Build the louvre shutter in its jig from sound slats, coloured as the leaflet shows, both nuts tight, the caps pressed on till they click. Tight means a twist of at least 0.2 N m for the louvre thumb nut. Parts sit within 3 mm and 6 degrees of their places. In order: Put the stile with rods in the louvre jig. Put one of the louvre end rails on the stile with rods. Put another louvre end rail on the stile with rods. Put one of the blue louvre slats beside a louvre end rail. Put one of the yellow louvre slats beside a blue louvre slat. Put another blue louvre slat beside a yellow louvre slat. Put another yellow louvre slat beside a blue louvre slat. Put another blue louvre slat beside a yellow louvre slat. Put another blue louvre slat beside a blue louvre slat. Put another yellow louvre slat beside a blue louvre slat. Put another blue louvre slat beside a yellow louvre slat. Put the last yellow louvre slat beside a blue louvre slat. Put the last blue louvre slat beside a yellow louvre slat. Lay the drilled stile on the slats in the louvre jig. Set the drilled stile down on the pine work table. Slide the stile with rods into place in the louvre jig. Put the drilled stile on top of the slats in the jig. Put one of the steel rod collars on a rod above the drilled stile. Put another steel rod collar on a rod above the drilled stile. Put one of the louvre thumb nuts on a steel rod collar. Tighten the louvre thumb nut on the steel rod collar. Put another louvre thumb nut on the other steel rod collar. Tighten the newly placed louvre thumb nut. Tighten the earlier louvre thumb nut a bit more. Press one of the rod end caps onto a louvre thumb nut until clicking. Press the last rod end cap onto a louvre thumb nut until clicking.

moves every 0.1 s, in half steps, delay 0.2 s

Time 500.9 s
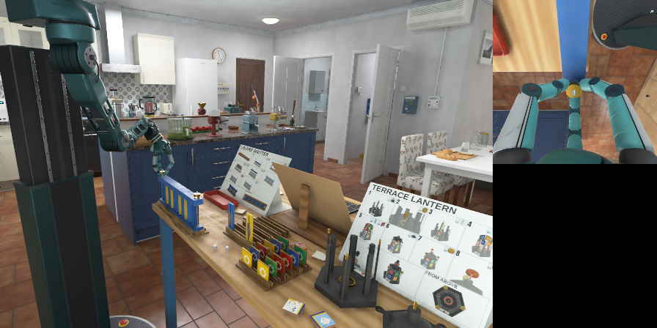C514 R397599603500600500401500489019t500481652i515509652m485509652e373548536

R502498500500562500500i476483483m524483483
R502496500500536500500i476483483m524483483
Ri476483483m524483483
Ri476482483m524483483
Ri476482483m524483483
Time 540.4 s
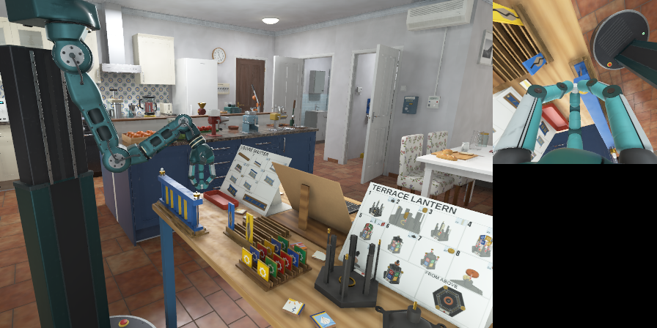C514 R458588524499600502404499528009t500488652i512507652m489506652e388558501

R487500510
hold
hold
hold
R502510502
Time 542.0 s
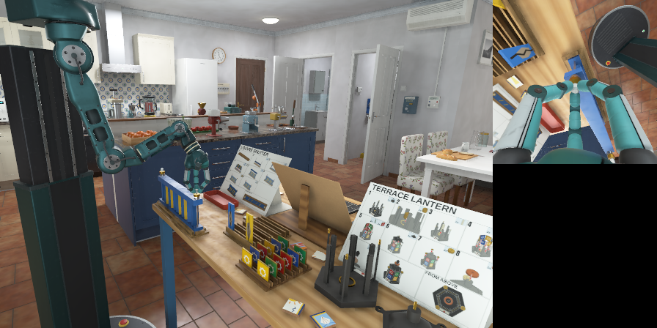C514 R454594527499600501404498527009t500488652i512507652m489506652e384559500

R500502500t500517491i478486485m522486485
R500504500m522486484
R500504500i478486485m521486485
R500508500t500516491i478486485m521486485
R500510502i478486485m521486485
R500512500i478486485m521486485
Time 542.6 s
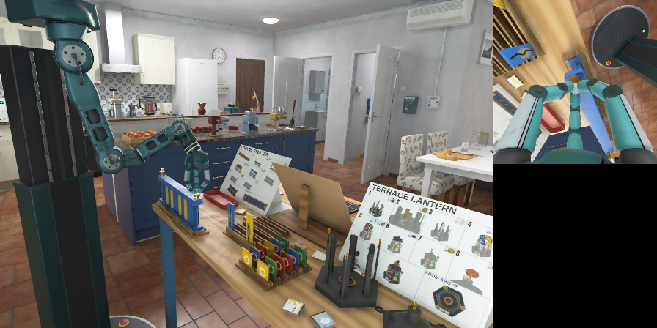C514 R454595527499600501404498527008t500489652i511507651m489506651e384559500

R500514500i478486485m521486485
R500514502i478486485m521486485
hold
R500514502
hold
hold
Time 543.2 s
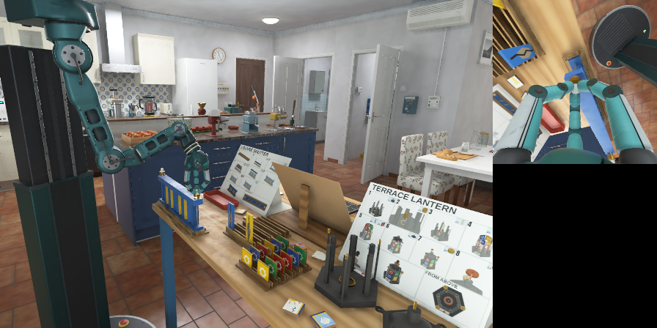C514 R454595527499600501404499527007t500489651i512507651m490506651e384559500

R498510502t500512494i483489489m517489489
R498504502t500509495i486491491m514491491
R500500502t500508496i488492493m511492493
R500496502t500507497i490493495m509493495
Rt500506497i491494495m508494495
Rt500505498i492494496m507494496
Ri493494496m507495496
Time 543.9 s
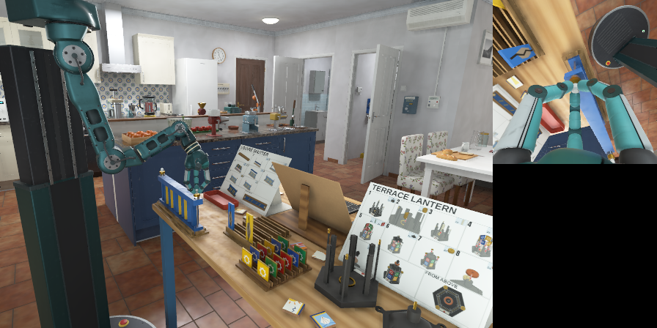C514 R454595527498600501404498527009t500488652i512507652m489506652e384559500

Rt500505498i493494496m506495496
Rt500504498i495496497m505496497
Rt500501499i498499499m502499499
R500500500t500499500i501500500m499500500
Rt500499500
Rt500498500i501501500m498501500
R500492500t500498500i502501500m498501500
R500480500t500494500i505503500m495503500
R500464500498500498500t500493500m495503500
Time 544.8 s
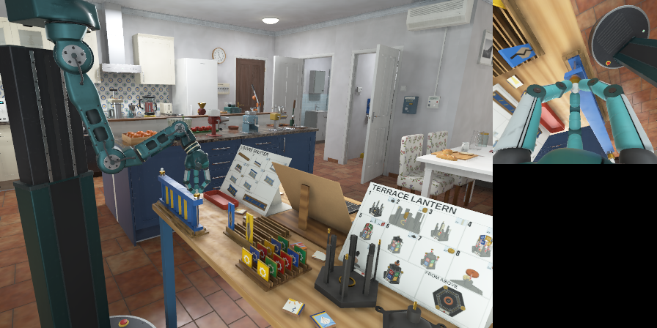C514 R454595527499600501404498527014t500485652i514508652m487507652e384559500

R498456500
R498460500498500498500
R498472498t500498500i502501500m497502500
R495484489t500493500i507504500m493504500
R487490474t500487500i511506500m488507500
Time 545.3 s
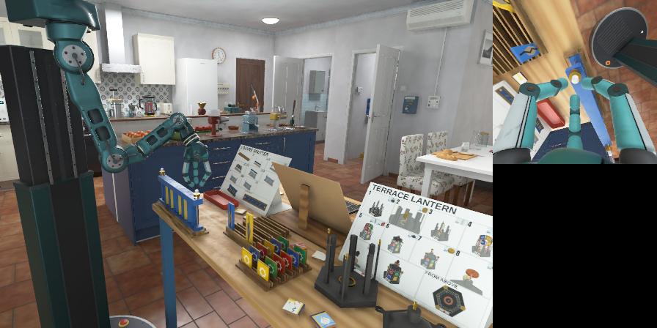C514 R454585527500600500404500527026t500478652i519511652m482510652e387558502

R472486450t500486500i513507500m487507500
R460480429
R450478411
R447476405
R448476409
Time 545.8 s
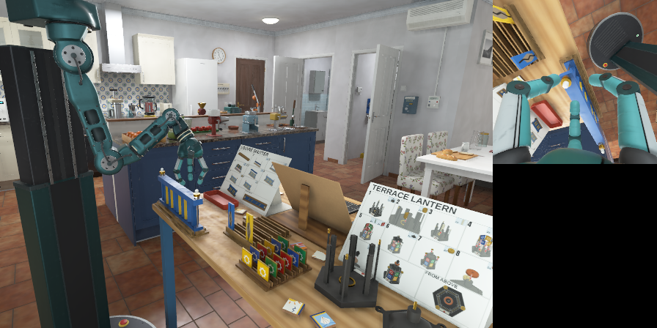C514 R448581516500600500404500527058t500463652i532519652m468519652e379560496

R455480420
R467486442
R480490463
R492494483
hold
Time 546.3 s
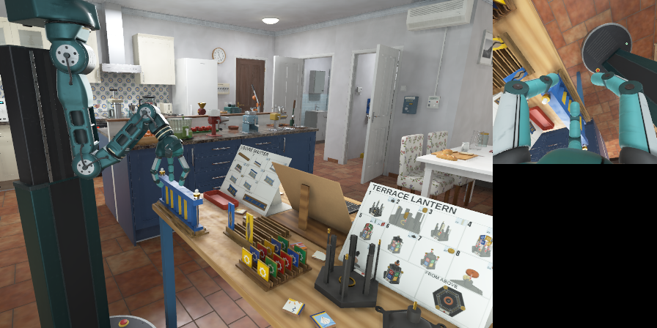C514 R436576495501600501404500527060t500462652i533519652m467519652e369561491

hold
hold
hold
hold
hold
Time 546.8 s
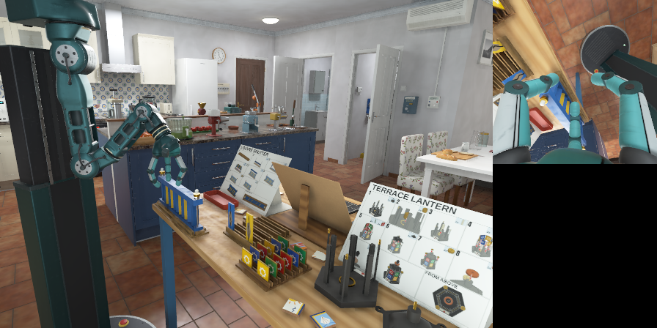C514 R436575494500600500404500527060t500462652i533519652m467519652e369561491

hold
hold
hold
hold
hold
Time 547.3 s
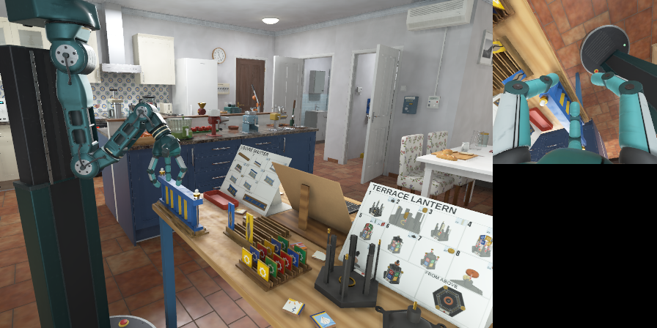C514 R436575494500600500404500527060t500462652i533519652m467519652e369561491

hold
hold
hold
hold
hold
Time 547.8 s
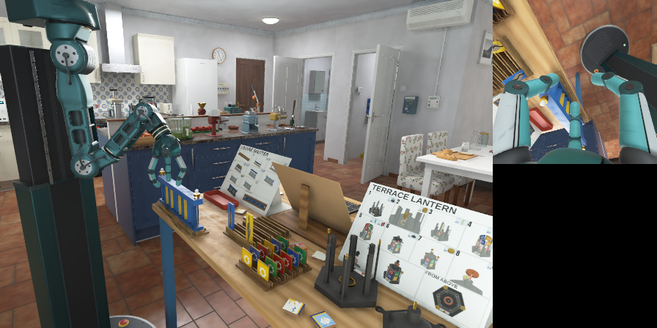C514 R436575494500600500404500527060t500462652i533519652m467519652e369561491

done
